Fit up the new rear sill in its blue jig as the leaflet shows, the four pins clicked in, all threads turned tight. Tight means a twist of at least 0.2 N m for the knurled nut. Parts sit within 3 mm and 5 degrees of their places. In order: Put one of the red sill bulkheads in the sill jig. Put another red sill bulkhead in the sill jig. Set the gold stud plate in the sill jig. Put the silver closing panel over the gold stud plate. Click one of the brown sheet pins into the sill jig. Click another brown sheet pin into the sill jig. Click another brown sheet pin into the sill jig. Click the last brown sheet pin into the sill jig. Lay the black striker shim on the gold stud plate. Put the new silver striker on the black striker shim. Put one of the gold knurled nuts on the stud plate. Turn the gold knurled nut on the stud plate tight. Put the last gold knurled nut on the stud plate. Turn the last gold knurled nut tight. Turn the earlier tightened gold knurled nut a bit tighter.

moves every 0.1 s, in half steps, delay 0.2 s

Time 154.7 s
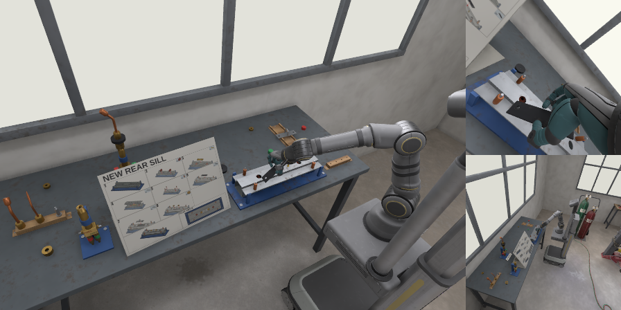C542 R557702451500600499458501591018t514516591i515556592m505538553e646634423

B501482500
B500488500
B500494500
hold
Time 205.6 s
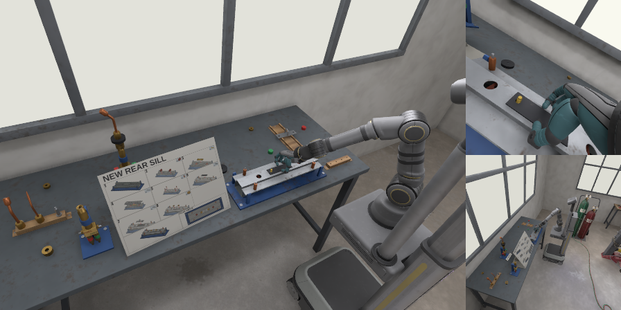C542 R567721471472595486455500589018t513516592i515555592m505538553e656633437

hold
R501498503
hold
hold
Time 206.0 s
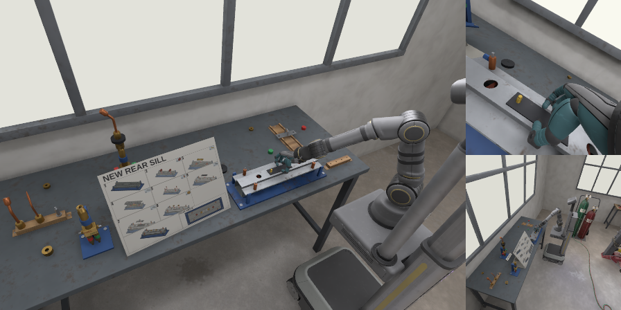C542 R567721471472595486455500589018t514516591i515555592m505538553e656633437

hold
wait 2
R500500500t500502498i501496498
Rt500501500i500499500
Rt500499500i500501500
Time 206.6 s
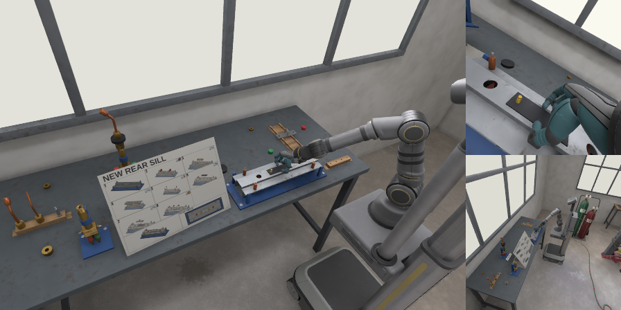C542 R567721471472595486455500589018t513516592i515555592m505538553e656633437

Rt500498500i500502500
Rt500497500i500503500
Rt500494499i499509499m500499503
Rt498495500i499510499m500500505
Rt499498499m500500505
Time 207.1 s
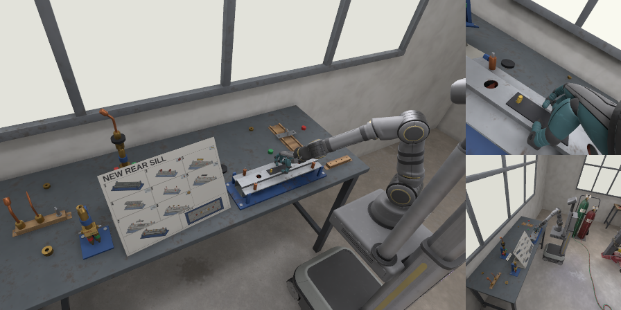C542 R567721471472595486455500589021t513514591i515557593m505538553e656633437

Rt500501500m500500505
Rm500500504
R501494503t501502500m500499504
R501482503i499499500
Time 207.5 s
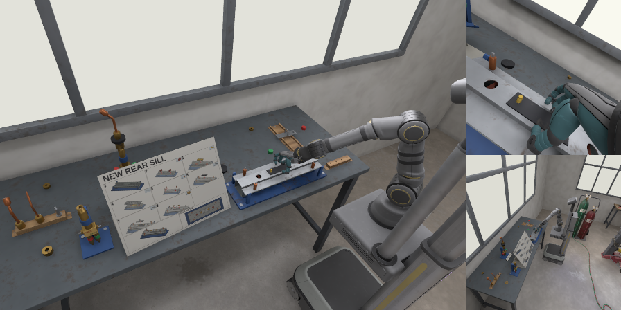C542 R567721471472595486455500589029t512511591i514567592m505538558e656633437

R501468503
R502458501m500500501
R502458501
R502468501
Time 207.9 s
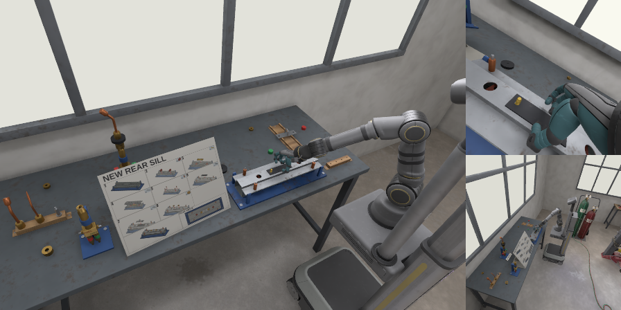C542 R567719471472595486455500589026t513512591i513566592m505537562e657633436

hold
hold
hold
hold
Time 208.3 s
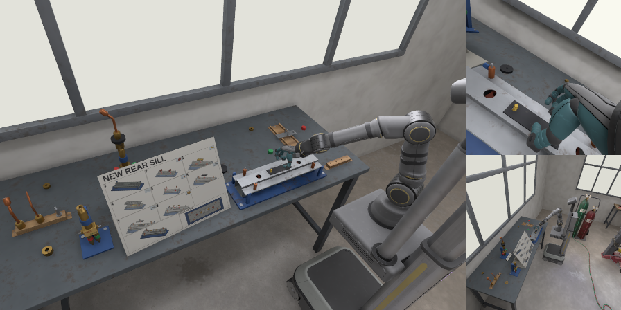C542 R567714471472595486455500589026t513512591i513566592m505537562e660632435

Ri500501500
Rt500498504i500504506m500500506
Rt502491511i502512512m499506523
Rt500483512i503518512m499528538
Rt501481508i506515507m500547536
Rt500486503m501544520
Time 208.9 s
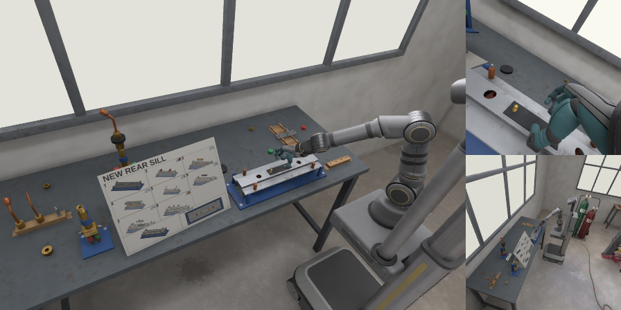C542 R567713471472595486455500589031t514510595i513571598m505536570e660632435

Rt499493501i504505500m501531506
Rt498496500m501514500
hold
hold
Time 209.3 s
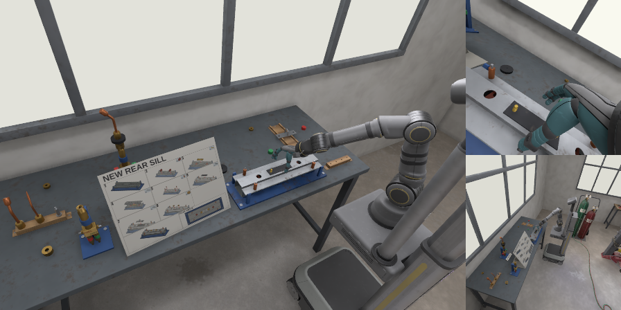C542 R567713471472595486455500589080t514491604i519587605m505583605e660632435

R506486519501500498500t500504501i500493501m500496500
R512476542502502496500t500510501i500487501m500490500
R520478575504502493500t500515501i500486501m500488500
R528490602505502489500t500513500i500488500m500489500
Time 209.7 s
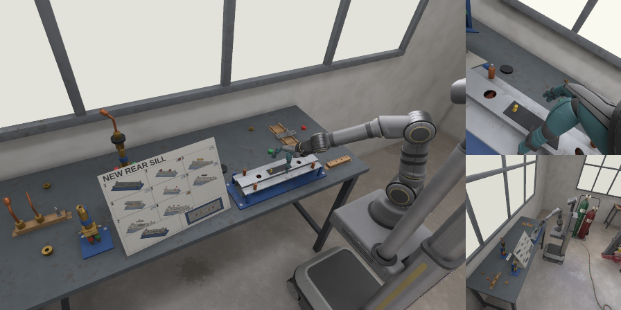C542 R567713471472595486455500589080t513490603i520588605m505588605e660632435

R533504623506502488500t500511500i500495500m500488500
R535508633506500488500t500505500i500496500m500495500
R536510636506500488500t500504500i500496500m500495500
R536510636507500486500t500504500i500498500m500499500
